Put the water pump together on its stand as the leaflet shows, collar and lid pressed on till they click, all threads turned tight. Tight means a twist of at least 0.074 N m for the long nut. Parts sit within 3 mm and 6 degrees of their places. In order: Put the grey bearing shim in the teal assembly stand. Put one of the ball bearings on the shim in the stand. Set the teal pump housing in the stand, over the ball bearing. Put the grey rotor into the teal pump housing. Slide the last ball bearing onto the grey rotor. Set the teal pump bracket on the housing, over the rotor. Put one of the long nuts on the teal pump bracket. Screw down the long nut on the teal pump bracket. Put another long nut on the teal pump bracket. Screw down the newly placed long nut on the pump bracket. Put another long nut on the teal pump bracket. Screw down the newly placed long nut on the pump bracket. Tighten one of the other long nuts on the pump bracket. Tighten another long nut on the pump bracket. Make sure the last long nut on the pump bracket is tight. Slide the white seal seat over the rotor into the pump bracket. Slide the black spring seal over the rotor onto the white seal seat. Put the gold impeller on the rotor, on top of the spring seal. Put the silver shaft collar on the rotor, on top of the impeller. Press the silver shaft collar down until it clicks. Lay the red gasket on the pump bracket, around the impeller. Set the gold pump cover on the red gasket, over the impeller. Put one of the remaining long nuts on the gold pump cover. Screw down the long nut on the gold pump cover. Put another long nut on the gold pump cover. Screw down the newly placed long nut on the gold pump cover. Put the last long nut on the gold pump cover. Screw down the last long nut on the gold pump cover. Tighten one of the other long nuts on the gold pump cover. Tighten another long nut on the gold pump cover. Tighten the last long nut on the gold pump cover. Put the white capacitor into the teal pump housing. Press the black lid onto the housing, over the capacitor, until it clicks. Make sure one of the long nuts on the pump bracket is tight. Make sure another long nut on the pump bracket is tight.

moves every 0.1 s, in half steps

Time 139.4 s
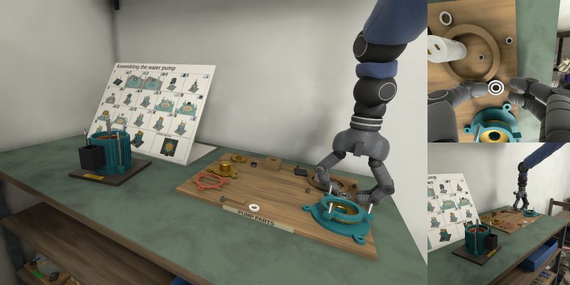C517 R588568366500600500580500440036t500470658i515528660m485528660e566412283

R507504492e499522498
Re498516501
R501498496
hold
Rt500504500i500496500m500496500
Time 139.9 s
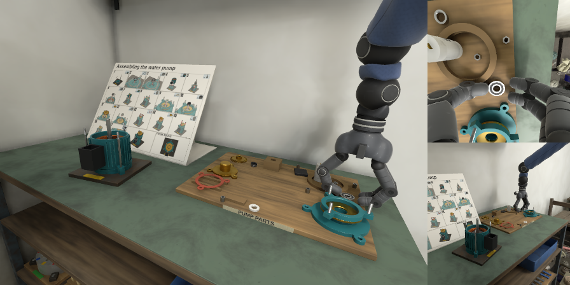C517 R589568365500600500580500441035t500470658i515528660m485528660e566414282

Ri500495500
Rt500504500m500495500
Rt500503500i500495500m500496500
Rt500503500i500495500m500496500
Rt500503500i500495500m500496500
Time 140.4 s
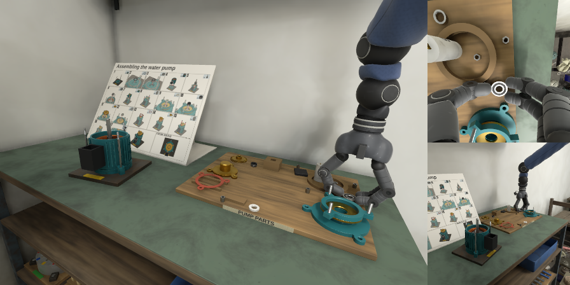C517 R589569365500600500580500440023t500475659i515520660m485522660e566414282

Rt500499500i500495500m500496500
Ri500495500m500501500
Rt500501499i500500499m500499499
Rt500506498i500499499m500498499
Rm500496499
